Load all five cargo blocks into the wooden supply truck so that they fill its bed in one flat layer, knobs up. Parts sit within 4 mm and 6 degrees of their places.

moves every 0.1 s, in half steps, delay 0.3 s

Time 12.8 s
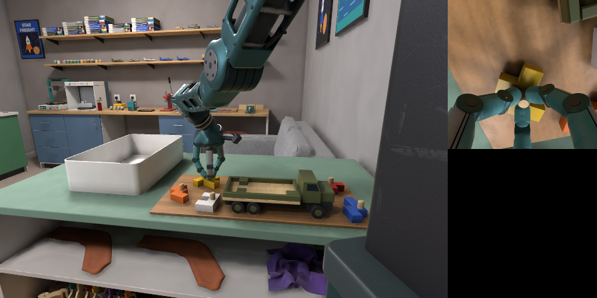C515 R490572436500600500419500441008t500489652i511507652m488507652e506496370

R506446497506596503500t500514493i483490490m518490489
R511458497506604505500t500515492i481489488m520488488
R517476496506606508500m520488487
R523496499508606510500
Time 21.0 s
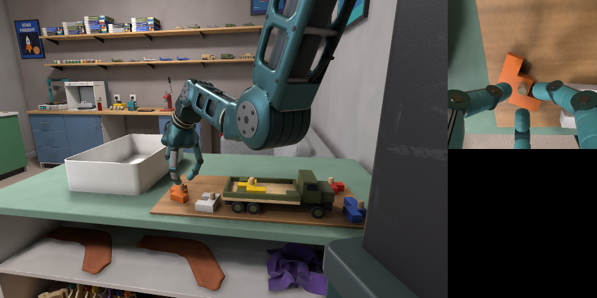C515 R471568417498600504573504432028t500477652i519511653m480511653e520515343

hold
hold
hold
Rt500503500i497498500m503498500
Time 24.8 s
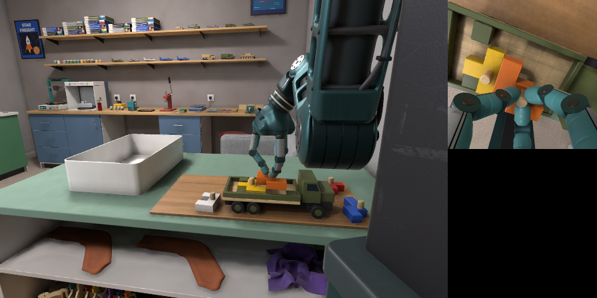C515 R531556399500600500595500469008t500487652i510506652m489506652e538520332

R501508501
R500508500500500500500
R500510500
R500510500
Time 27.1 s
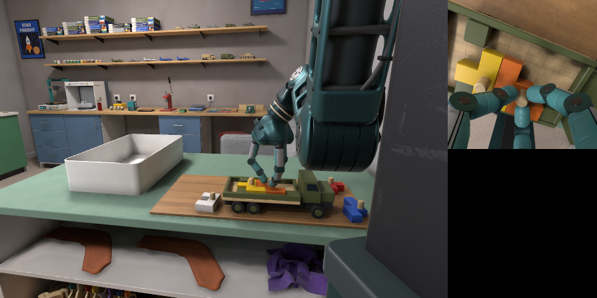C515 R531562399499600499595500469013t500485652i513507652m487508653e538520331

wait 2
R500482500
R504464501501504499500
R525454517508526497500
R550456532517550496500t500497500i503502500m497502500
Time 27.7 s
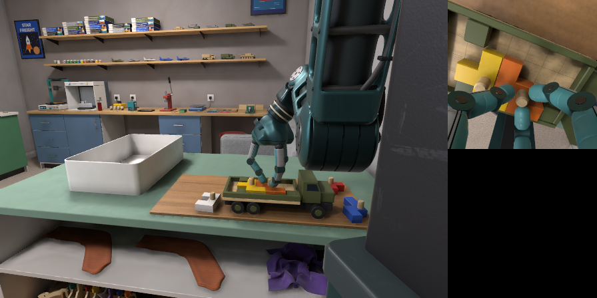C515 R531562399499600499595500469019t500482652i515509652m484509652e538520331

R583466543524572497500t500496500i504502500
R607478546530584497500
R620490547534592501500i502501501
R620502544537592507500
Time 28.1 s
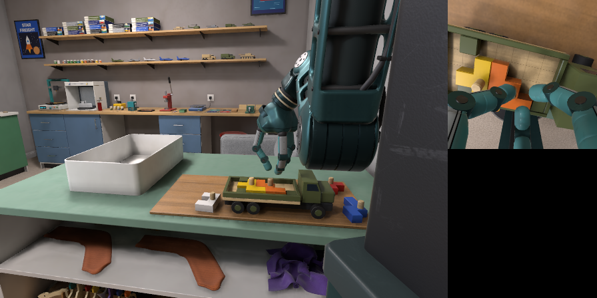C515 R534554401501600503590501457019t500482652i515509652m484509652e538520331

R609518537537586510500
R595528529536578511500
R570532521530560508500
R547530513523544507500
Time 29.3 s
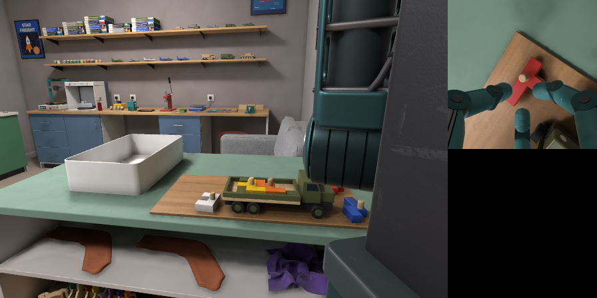C515 R578557419517589542491543410027t500478652i519511653m481511652e537521320

R508532524467500513500
R513544531457500518500
R513548531454500521500
R510544528460500518500
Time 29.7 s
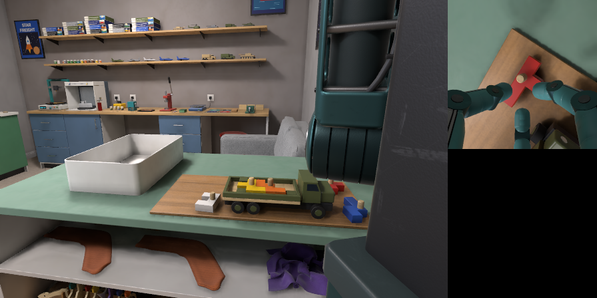C515 R578560420514594533489534407027t500478652i519511653m481511652e539521324

R506534517474500511500
R502520507487500505500
R500508500
R499502499
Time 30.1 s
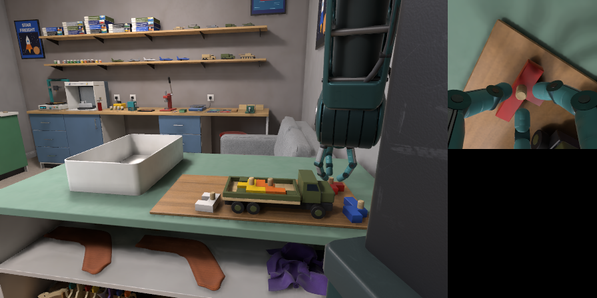C515 R580570425501600503487503401027t500478652i519511653m481511652e548515344

hold
hold
Rt500503500i497498500m502499500
Rt500505500i495497500m504498500
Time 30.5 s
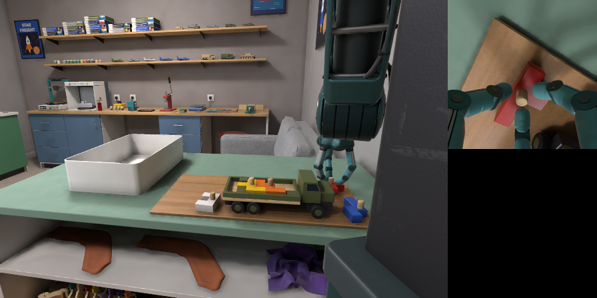C515 R580572425500600500487500401027t500478652i519511653m481511652e550514348

Rt500505500
Rt500505500i495497500m504498500
Rt500505500i495497500m504498500
Rt500505500i495497500m504498500
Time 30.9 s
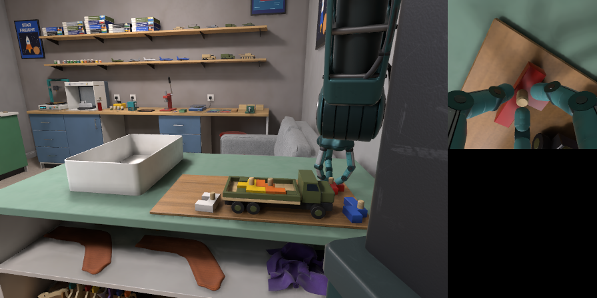C515 R580572425500600500487500401021t500481652i516509653m483510652e550514348

Rt500505500i495497499m504498500
Rt500499500i499499499m504498500
Rt500504498i494496497m505497498
Rt500510495i486492492m512493493
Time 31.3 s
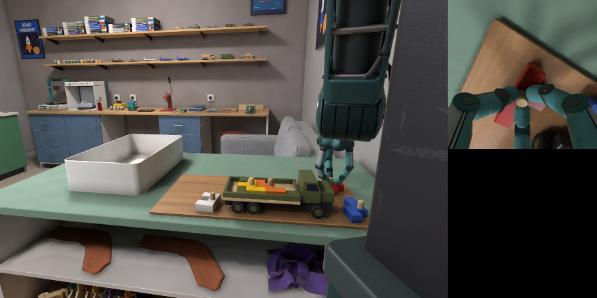C515 R580572425500600500487500401011t500487653i512507654m487507653e550514348

Rt500513493i484490490m514492491
hold
hold
hold
R472464499496484502500
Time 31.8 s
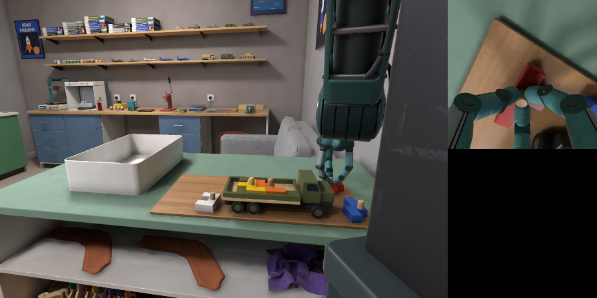C515 R580572425500600500487500401008t500487652i511506653m489506652e550514348

R440430494490466505500
R412408493489448506500t500512494i484491490m514492491
R393404490489434509500t500514493i483489489m516491489
R378410486493418510500t500515492i481488487m518489488
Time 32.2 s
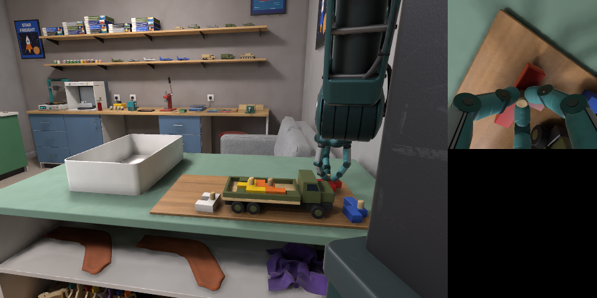C515 R576567425499600498494498400008t500487652i510506653m489506652e550514348

R367428480498408511500t500516491i480488486m519489487
R358454471501404511500
R354478465505404510500i480488487
R354508459507412507500
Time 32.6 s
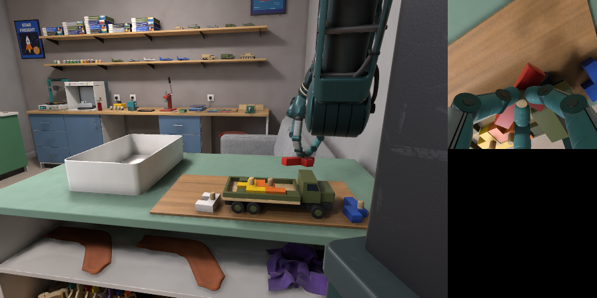C515 R553549422497600491544494410008t500488652i510506652m489506652e546513351

R360530454510422504500
R389546459510440501500
R422550467510458498500
R455538478507474498500
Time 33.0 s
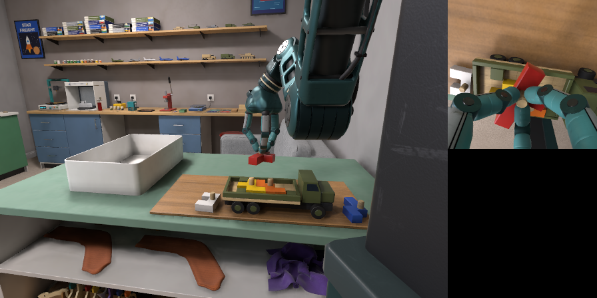C515 R523547415498600494590499456007t500488652i510506652m489506652e538514351

R477522487503486500500
R491510495
Rt500511495i486491492m513492492
Ri486491492m513492492
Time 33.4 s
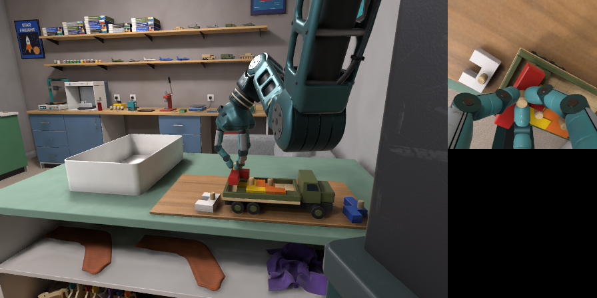C515 R509555409501600500598499482007t500488652i510506652m489506652e533517343

Ri486491492m513492492
Ri486491491m513492492
R500502500503500500500i486490491m513492492
R497506500504500498500i486490491m513492492
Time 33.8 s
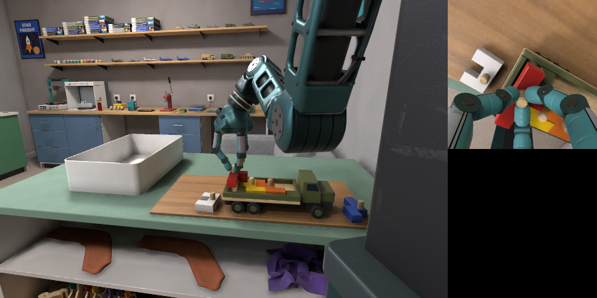C515 R508556409500600500599500483008t500487652i510506653m489506652e532517343

R497508500i486490491m513492492
R500508500i486490491m513492492
R500510500i486490491m513492492
R500510500i486490491m513492492
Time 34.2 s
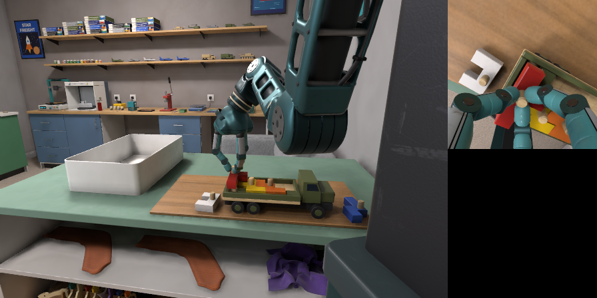C515 R508557409501600501599499483008t500487652i510506653m489506652e532517342

R500508500i486490491m513492492
R500508500i486490491m513491492
R500510500i486490491m513491492
R500510500i487490491m513491492
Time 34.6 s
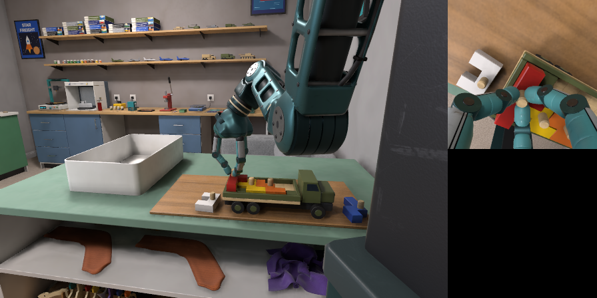C515 R508559409501600501599499483008t500487652i510506653m489506652e532517341

R500508500i487490491m513491492
R500508500i487490491m513491492
Ri487490492m513491492
Ri487490492m513491492
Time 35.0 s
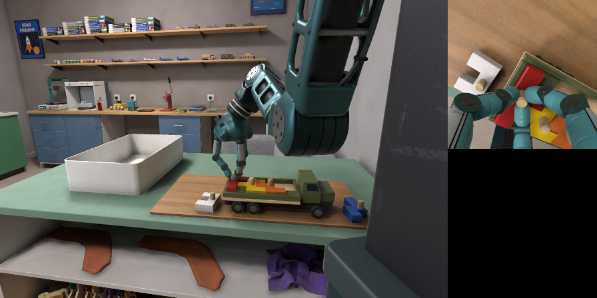C515 R508561409501600501599499483008t500487652i510506653m489506652e532518341

Ri487490492m513491492
Ri487490492m512491492
Rt500509496i490492494m510493494
Rt500503499i496497498m503498498
Rt500499500i501500500m499500500
Rt500499500i501501500
Rt500498500i502501500m499501500
Rt500498500m498501500
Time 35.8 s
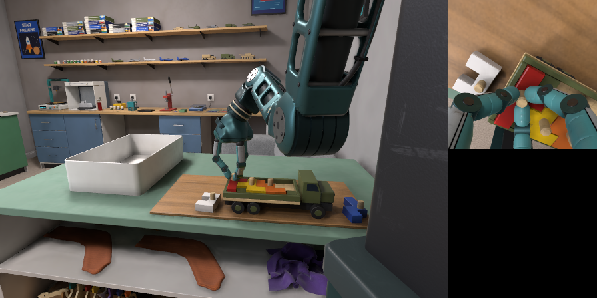C515 R508562409501600501599499483009t500487653i511506653m488507652e532518341

Rt500494500i506503500m495503500
Rm495503500
hold
hold
Ri501500499
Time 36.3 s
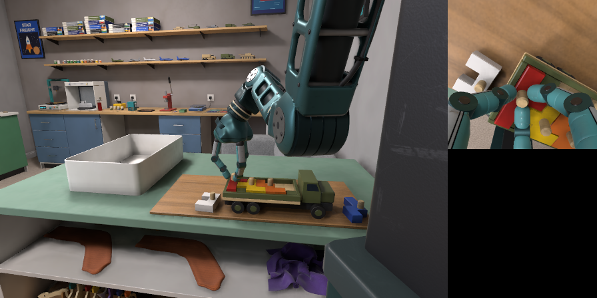C515 R508562409501600501599499483018t500482653i515509653m485509652e532518341

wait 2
R500482500
R498464496503502500500
R485462481515508508500
R468472463529512516500t500498500i501501500m499501500
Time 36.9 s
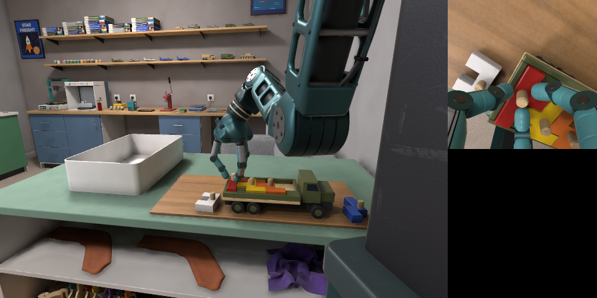C515 R508562409501600501599499483024t500479653i518510652m482511652e532518341

R459490450536514522500
R459506447537516525500
R467518456531514523500
R476522470525510517500
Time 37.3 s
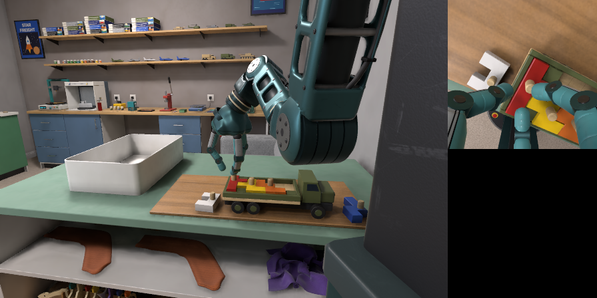C515 R505555405496599512597507479025t500479653i518510652m482511652e533520332

R485518484516506512500
R494510492507504507500
R497504497503502503500
hold
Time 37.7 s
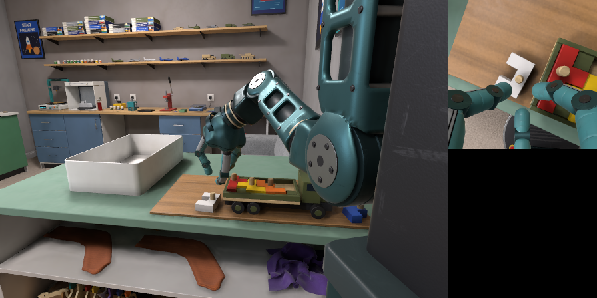C515 R498557397484593533593525473028t500478653i519511652m481511652e537521309

hold
hold
R499500504495500493500
R495502509489500485500
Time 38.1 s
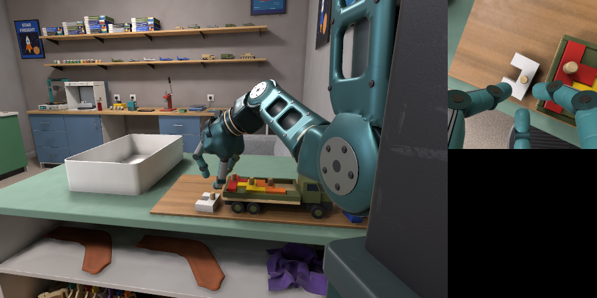C515 R496559396481590539591530473028t500478653i519511652m481511652e538521305

R491506516480502471500
R487514520474506460500
R486526525471508458500
R485538522473506459500
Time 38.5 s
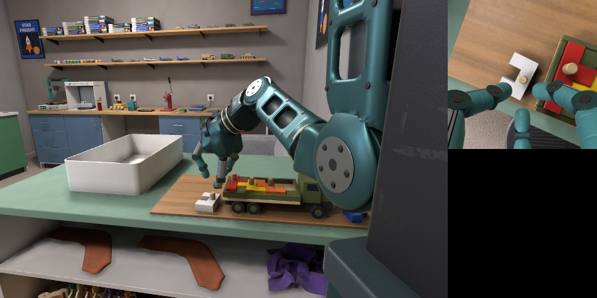C515 R496559396486592535593525472028t500478653i519511652m481511652e537521308

R491542516480504471500
R495542509489502482500
R499534501
R500520500
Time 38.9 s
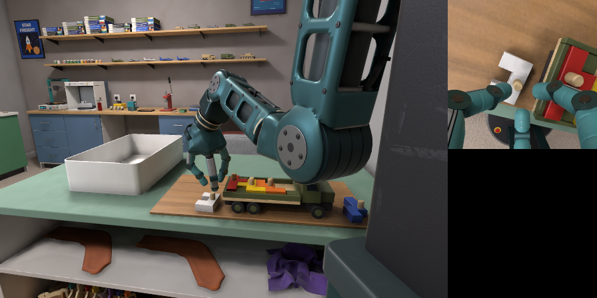C515 R494563400512597519594495466028t500477653i519511652m481511652e530521327

R501510499
R500504500
hold
hold
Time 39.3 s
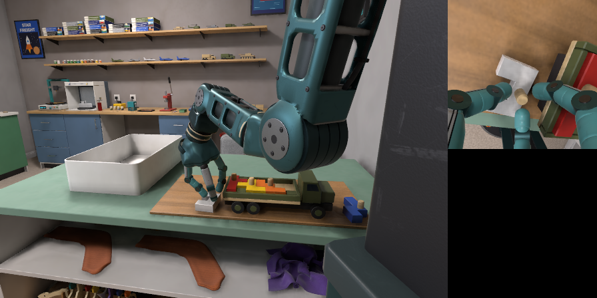C515 R493572402524596512592482466028t500477653i519511652m481511652e527520331

Rt500504500i498499500m502499500
Rt500506500i496498500m504498500
hold
Rt500506500i496498500m504498500
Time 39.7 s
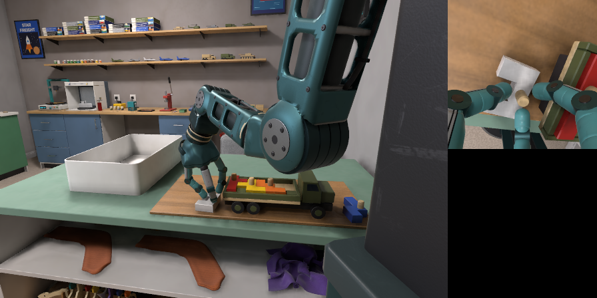C515 R493572402523597512592482466028t500477653i519511652m481511652e527520331

Rt500506500i496498500m504497500
Rt500506500i496498500m504497500
Ri496498500m504497500
Rt500501499i499500500m502499500
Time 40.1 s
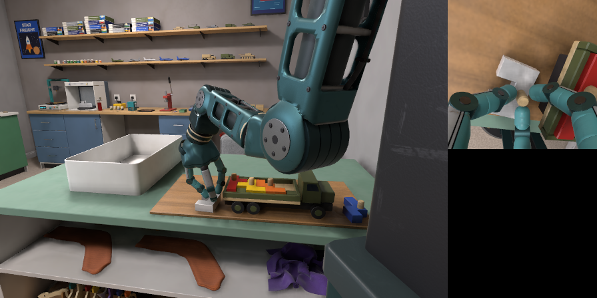C515 R493572402523597512592482466017t500485653i515509652m485509653e527520331

Rt500507496i493496496m508496496
Rt500513493i485491491m515491491
Rt500517491i480488487m520488486
hold
hold
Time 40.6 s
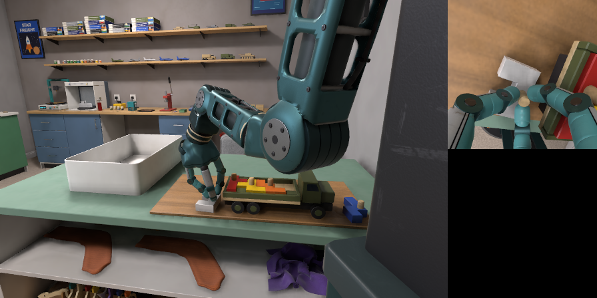C515 R493572402523597512592482466011t500488653i513508653m487507653e527520331

R500456492500500497500
R505410483498500496500
R527380476498498493500
R560378473498498493500
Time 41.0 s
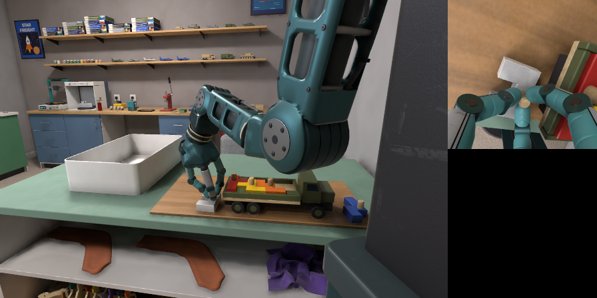C515 R493572402523597512592482466008t500490652i512507652m488507652e527520331

R599400477498496493500
R630432488498494496500
R646468506499494499500
R648498521499494501500
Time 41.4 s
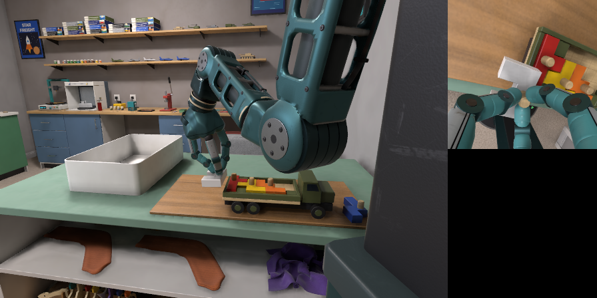C515 R499550397526596512592479467008t500490652i512507652m488507652e527520331

R633524529497494506500
R608542533495494509500
R565556524496496510500
R525558514496498510500
